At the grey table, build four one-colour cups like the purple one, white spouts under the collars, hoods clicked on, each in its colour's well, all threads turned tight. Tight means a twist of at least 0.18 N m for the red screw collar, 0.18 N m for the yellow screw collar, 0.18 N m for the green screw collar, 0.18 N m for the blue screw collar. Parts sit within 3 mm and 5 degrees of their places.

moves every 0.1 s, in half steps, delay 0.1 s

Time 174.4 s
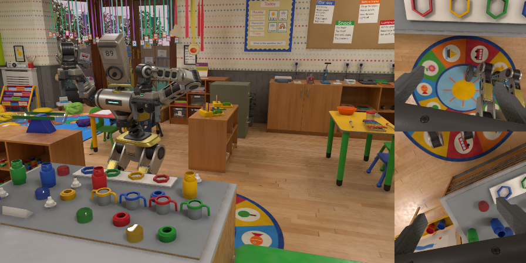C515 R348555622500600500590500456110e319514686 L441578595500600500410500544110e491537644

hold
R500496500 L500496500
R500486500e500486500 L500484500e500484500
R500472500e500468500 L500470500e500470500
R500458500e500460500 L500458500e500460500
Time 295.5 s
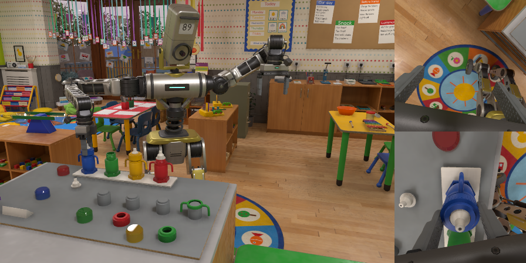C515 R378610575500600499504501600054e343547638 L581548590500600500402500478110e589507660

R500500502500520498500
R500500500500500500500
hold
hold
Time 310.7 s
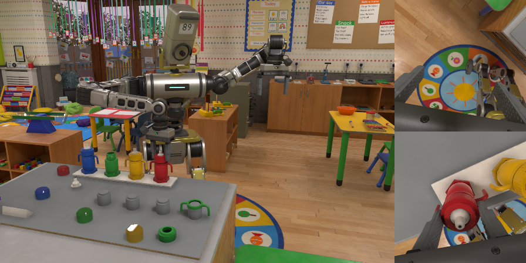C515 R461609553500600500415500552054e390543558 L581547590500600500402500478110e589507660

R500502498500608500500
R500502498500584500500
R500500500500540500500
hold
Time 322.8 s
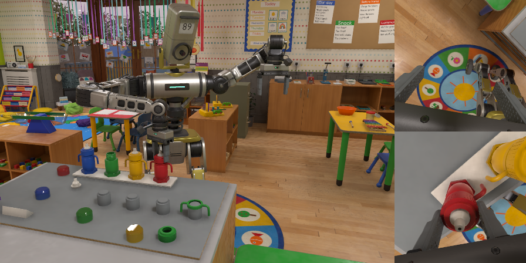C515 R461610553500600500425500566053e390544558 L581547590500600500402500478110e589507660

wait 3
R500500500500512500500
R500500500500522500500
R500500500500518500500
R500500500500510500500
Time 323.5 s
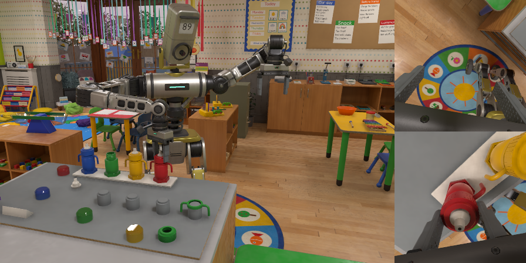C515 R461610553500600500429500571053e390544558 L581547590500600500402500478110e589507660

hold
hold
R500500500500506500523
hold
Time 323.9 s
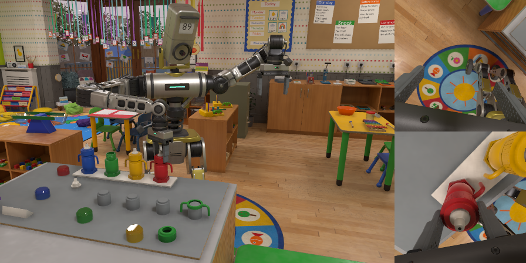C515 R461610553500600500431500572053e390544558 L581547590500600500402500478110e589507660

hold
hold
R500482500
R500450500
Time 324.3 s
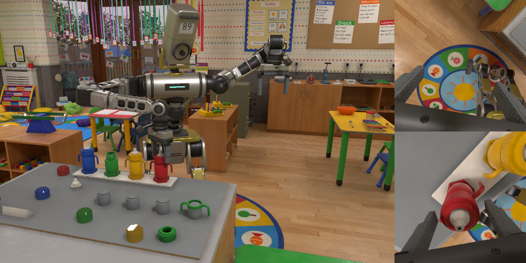C515 R461610553500600500432500574076e390544558 L581547590500600500402500478110e589507660

R489424496502498500500
R469416493502494500500
R444438484500492500500
R419480476500490500500
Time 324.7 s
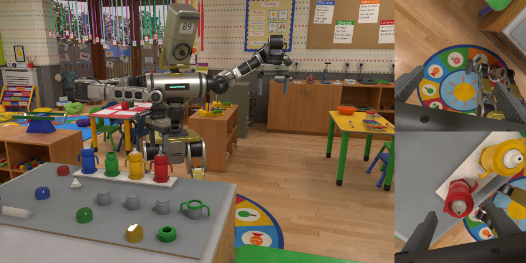C515 R458595552500600500431500572076e386538560 L581548590500600500402500478110e589507660

R403512471500486500500
R401526473500486502500
R402528471500486502500e434512554
R403530471500486500500e444510553
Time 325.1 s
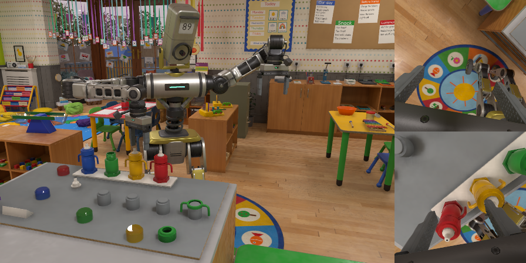C515 R438595547500600500425500566076e370539570 L580547590500600500402500478110e589507660

R403530471500488500500e448512554
R401530473500488502500e454512553
R402530471500486502500
R402530471500486500500
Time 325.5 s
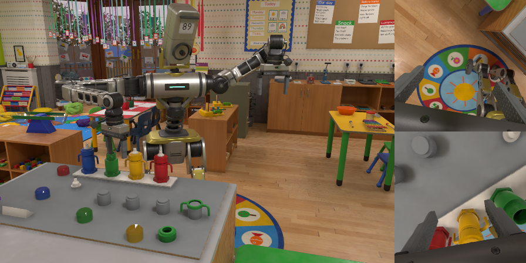C515 R417602540500600500419500558076e358542582 L581547590500600500402500478110e589507661

R403528471500486500500
R403528471500486502500
R403530471500486502500
R402530471498486500500
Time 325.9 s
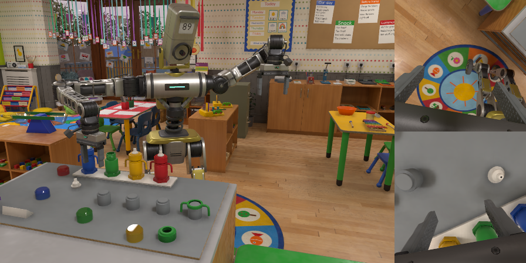C515 R395608533500600501413500549076e352544590 L581547590500600500402500478110e589507661

R401530473498486500500
R403528471500486500500
R403528471500486500500
R403530471500486502500
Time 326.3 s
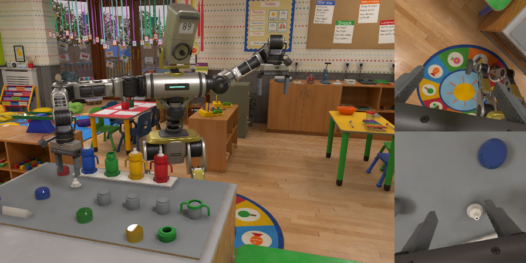C515 R373615527500600500408500540076e350546594 L581547590500600500402500478110e589507661

R411526475500488502500
R428522480500490500500e509500481
R454514484498492500500
R481504493
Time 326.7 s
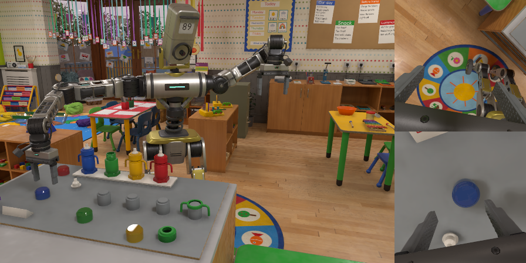C515 R354621521501600501405500531076e352547590 L581547590500600500402500478110e589507661

R496500499500500502500
hold
hold
R502528500
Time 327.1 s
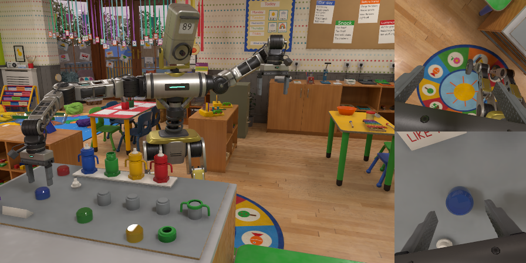C515 R351621520500600500405500530076e352547590 L581547590500600500402500478110e589507660

R502554498
R500558500
R500546500
R500526500
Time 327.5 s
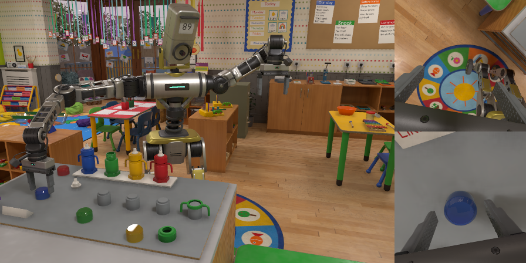C515 R352630520500600500405500530076e354549587 L581547590500600500402500478110e589507660

hold
hold
R500498500500500500470
hold
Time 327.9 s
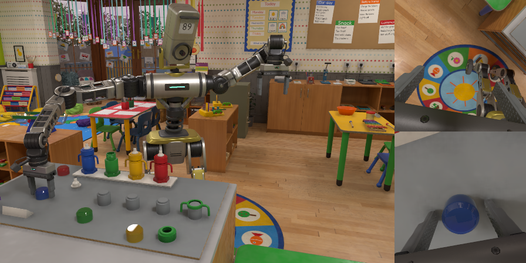C515 R352634520500600500405500530076e355551586 L581547590500600500402500478110e589507660

R500500500
hold
R500496500
R503468505
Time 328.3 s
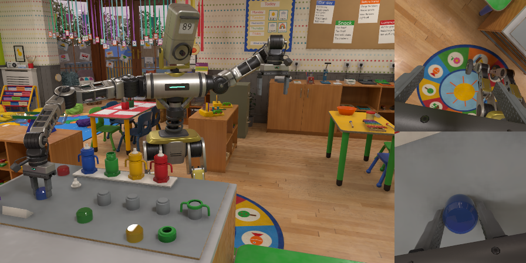C515 R352634520500600500405500530049e355550586 L581547590500600500402500478110e589507660

R507440515
R519432542
R533438569
R539444580
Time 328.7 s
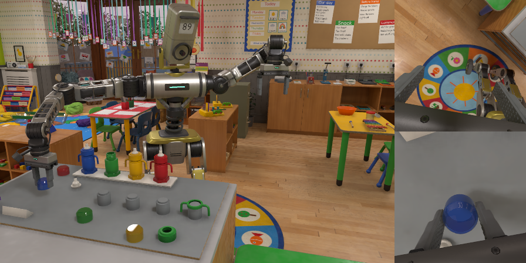C515 R354623525500600500405500530049e350547594 L581548590500600500402500478110e589507660

R541448582
R541448582
R541446582
R541446582
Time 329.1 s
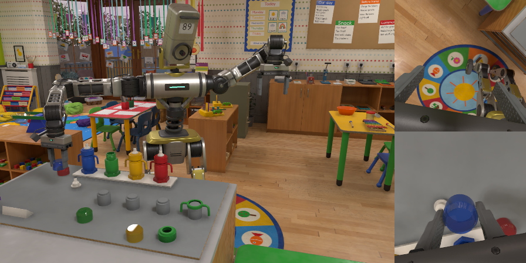C515 R362611542499600499405500530049e344544611 L581548590500600500402500478110e589507660

R541448582
R541448582e499506567
R541450582e499512565
R537466577e502510557
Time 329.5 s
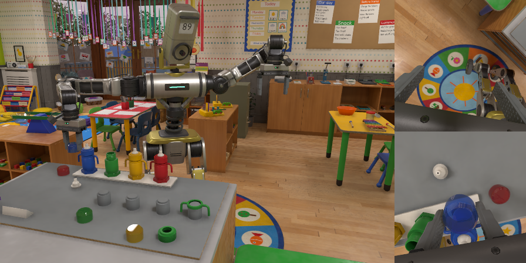C515 R371599560499600499405500530049e342544627 L581547590500600500402500478110e589507660

R533488569e503506551
R521520542e504502533
R509542518
R504532503
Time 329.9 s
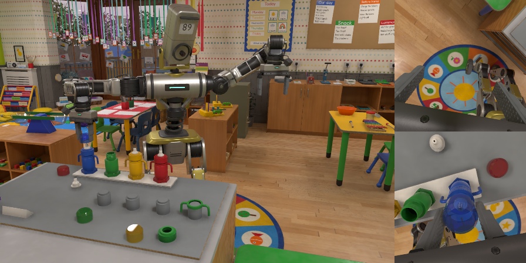C515 R377596575499600500405500530049e343546638 L581547590500600500402500478110e589507660

hold
hold
R500500500500500500505
R500502500500500500490
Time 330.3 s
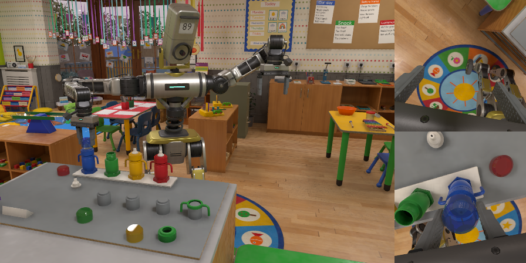C515 R378600575500600500405500530050e343546638 L581548590500600500402500478110e589507660

R498512502
R498520502
R498522502
R500522500
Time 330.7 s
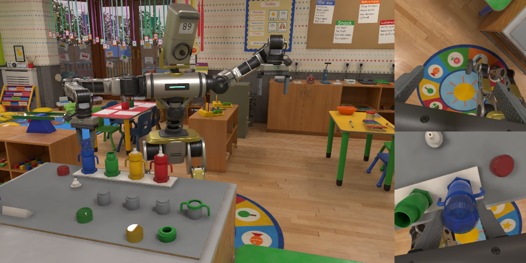C515 R378603575500600500405500530051e343545638 L581547590500600500402500478110e589507660

R500520500
R498526500
R498528500
hold
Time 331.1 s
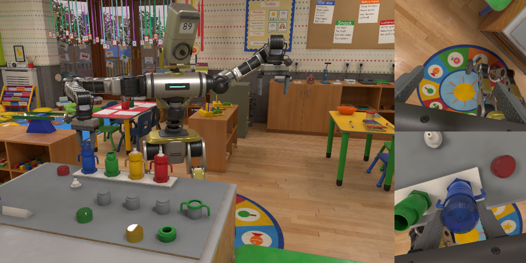C515 R378604575499600499405500530051e343545638 L581548591500600500402500478110e589507661

hold
R500514502
R500504502500500498525
R500500500
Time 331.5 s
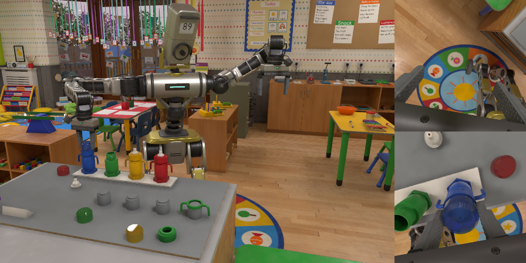C515 R378604575500600499405500530051e343545638 L581548590500600500402500478110e589507661

R500500500500500500500
hold
R500494500
R498470500500498500500e502508498
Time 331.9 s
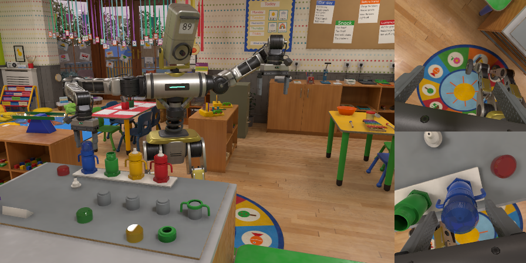C515 R377604575500600500405500530076e343545639 L581547590500600500402500478110e589507660

R492446499500492500500e502512500
R467444500500466500500
R439454502502438500500
R420470503502420500500
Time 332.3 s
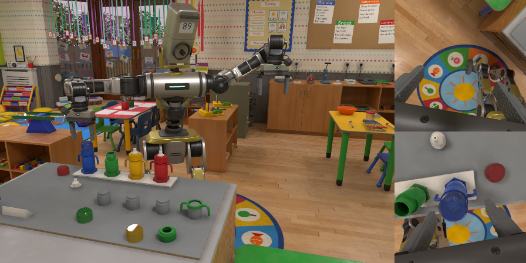C515 R372594575500600500401500512076e343546640 L581548590500600500402500478110e589507661

R415486502500412500500e506506523
R415506502500412500500e506510525
R421526501500418500500e505506519
R445556501500442500500e504502515
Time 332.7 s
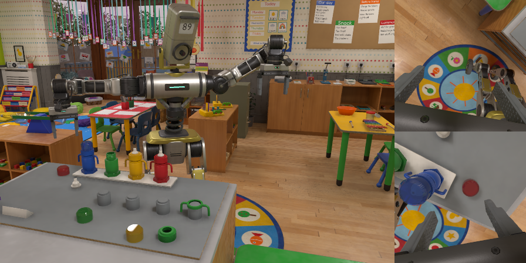C515 R354592575500600500413500450076e344547646 L581547590500600500402500478110e589507660

R471582501500468502500
R490594500500486502500
R498592500
R500580500e498504489
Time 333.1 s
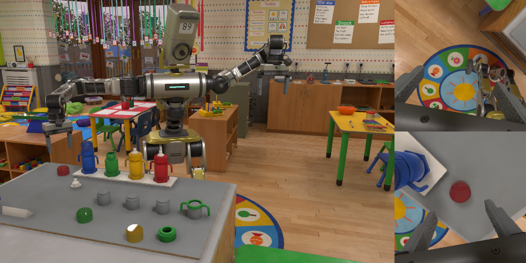C515 R348610575500600500427500432076e345547647 L581547590500600500402500478110e589507660

R500564500e498508489
R500534498
R500510500
hold
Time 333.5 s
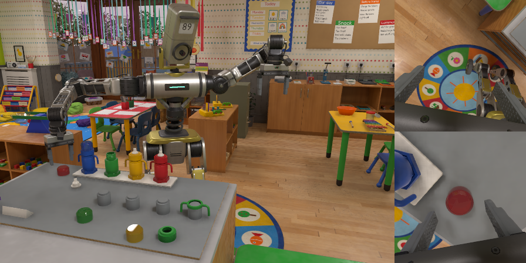C515 R348622575500600500427500432076e344548645 L581547590500600500402500478110e589507660

hold
R502526500
R502552500
R500556500
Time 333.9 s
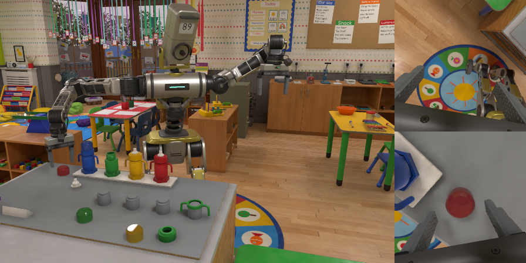C515 R348626576500600500426500432076e344548644 L581547590500600500402500478110e589507660

R500544500e498510487
R502524500e499508494
R502508498
hold
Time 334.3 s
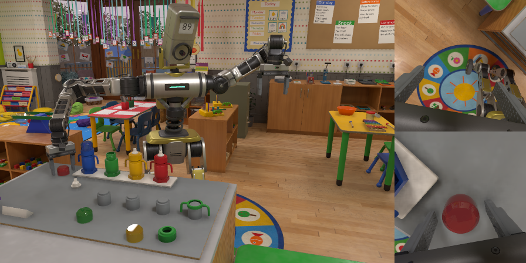C515 R348634576500600500426500432076e343549641 L581547590500600500402500478110e589507660

R500500500500500500470
hold
hold
hold
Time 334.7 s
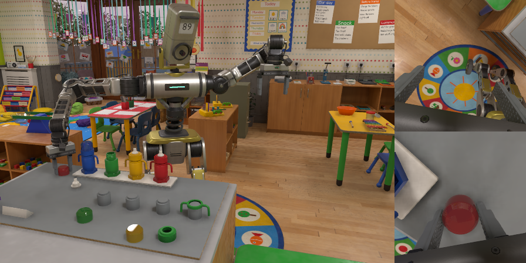C515 R348634575500600500426500432050e343549641 L581547590500600500402500478110e589507660

R500494500
R500464500
R500432500500500500496
R500408500e507500532
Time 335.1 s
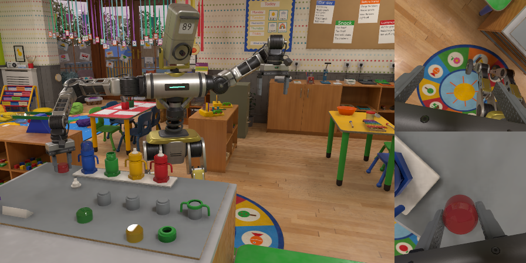C515 R348628575500600500426500432049e344548642 L581547590500600500402500478110e589507660

R500396500e506502523
R500392500e504496515
R504392501e501498504
R523400496
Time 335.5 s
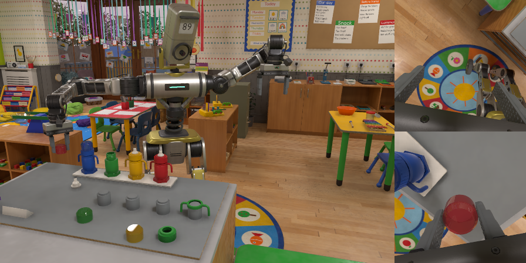C515 R348605575500600500426500432049e345548647 L581547590500600500402500478110e589507660

R546414490
R576444483
R597476478
R605496478e490498441
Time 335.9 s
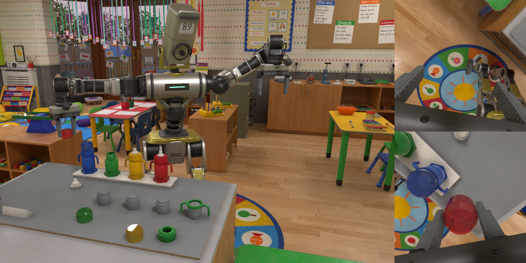C515 R361589573500600500426500432049e344546643 L581547590500600500402500478110e589507660

R607502478e492502430
R607504478
R607504478
R607504478
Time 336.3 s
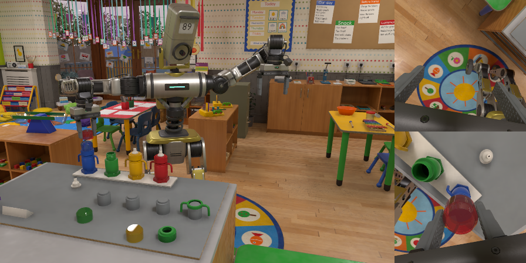C515 R385590568499600500427500432049e342545628 L581547590500600500402500478110e589507660

R608504476
R607504478
R607504478
R607504478
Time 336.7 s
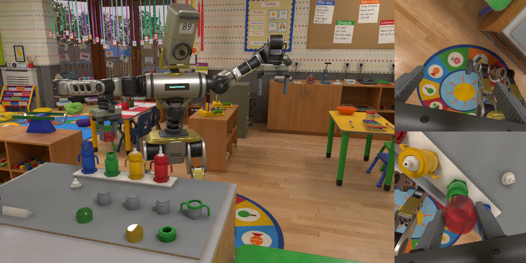C515 R409591564499600500427500432049e346543604 L581547590500600500402500478110e589507660

R605504478e563486391
R606504476
R608504476
R607504478
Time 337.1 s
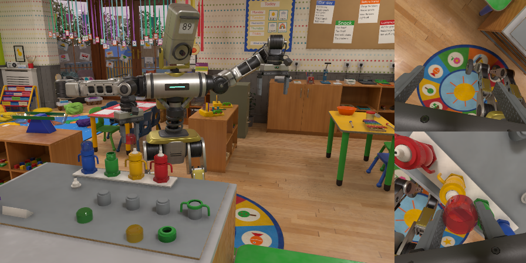C515 R432592559499600500426500432049e360540579 L581547590500600500402500478110e589507660

R607504478
R603508479
R592516481
R559532488
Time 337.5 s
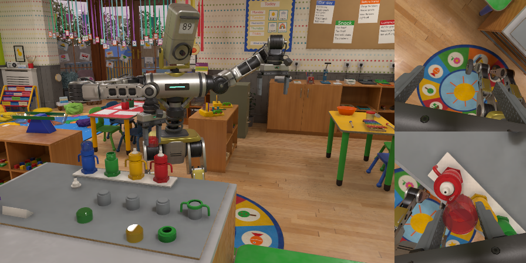C515 R455593554499600500426500432049e381540562 L581547590500600500402500478110e589507661

R525544494
R506532499
R500512500
hold
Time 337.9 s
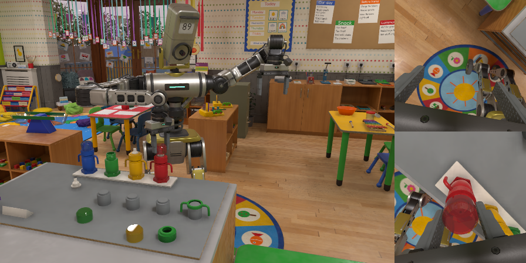C515 R461600553500600500426500432050e389544558 L580547590500600500402500478110e589507660

hold
R498510500500500500490
R496520499
R498524500
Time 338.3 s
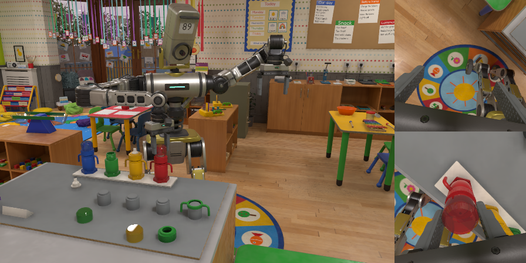C515 R461602553500600500426500432051e389544558 L581547590500600500402500478110e589507660

R500522500
R500520500e500504500
R498524500e500504500
R498526500
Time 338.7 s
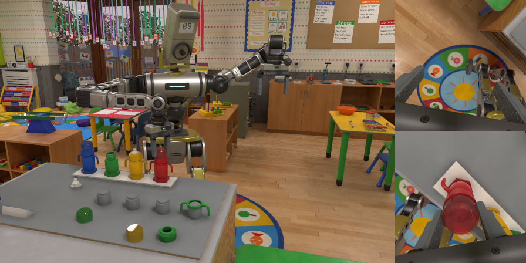C515 R461604553500600499426500432051e389546558 L581547591500600500402500478110e589507661

hold
hold
R498512500
R498502500500500500514
R498500500
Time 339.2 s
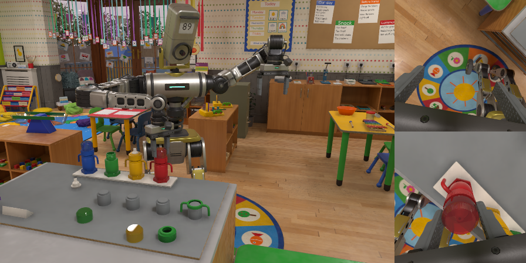C515 R461604553500600500426500432051e389545558 L581548590500600500402500478110e589507661

hold
hold
hold
hold
hold
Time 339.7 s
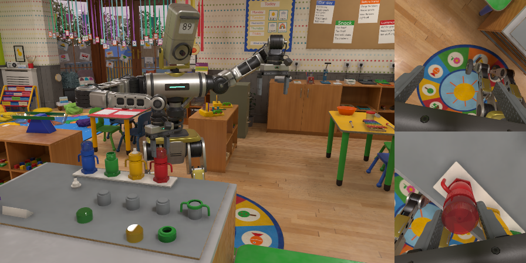C515 R461604553500600500426500432065e389545558 L581547590500600500402500478110e589507660

hold
R500494500
R500470500
R496446501
R473438505
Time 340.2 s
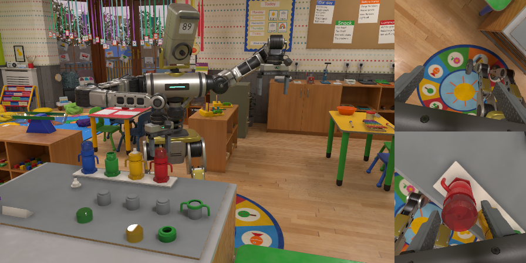C515 R461602553500600500426500432065e389544558 L581547590500600500402500478110e589507660

R446440507
R427452510
R421464511
R429474510
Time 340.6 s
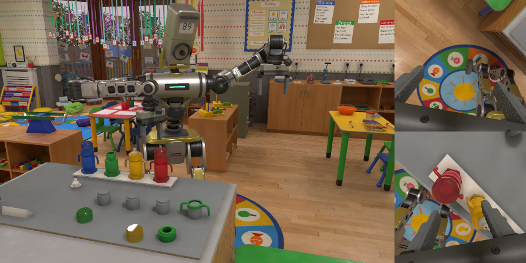C515 R450589554500600499426500432065e379539564 L581547590500600500402500478110e589507660

R444480509
R469488505
R490496500
hold
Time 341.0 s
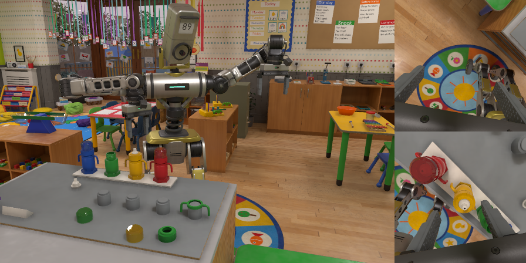C515 R438584556501600500427500432065e368538571 L580547590500600500402500478110e589507660

hold
hold
B500500496
B500500488
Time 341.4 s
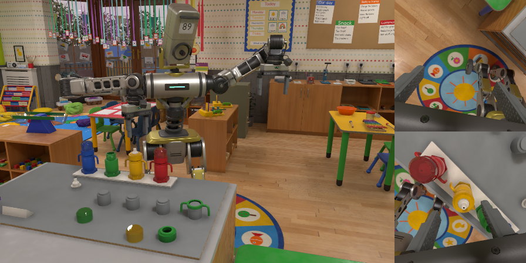C515 R438584556500600500426500432065e368538571 L581547590500600500402500478110e589507660

B500500479
B500500470
L498500498 B500500462
B500500455
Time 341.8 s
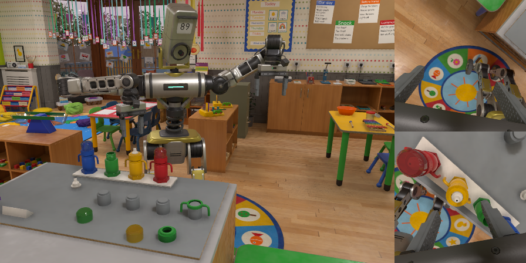C515 R431584558500600500422500438065e363538578 L576547582500600500401500486110e590507653

R498502502 B500500448
B500500441
B500500436
B500500431
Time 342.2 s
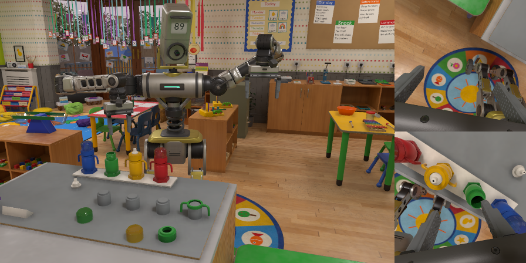C515 R416585566500600500412500452065e353538595 L562547565500600500400500503110e588506634

B500500427
L498500500 B500500423
B500500421
B500500420
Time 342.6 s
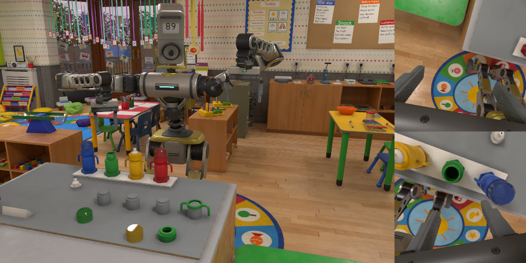C515 R397585581500600500404500473065e343538623 L540547545500600500403500525110e581506607

B500500420
B500500420
B500500422
B500500424
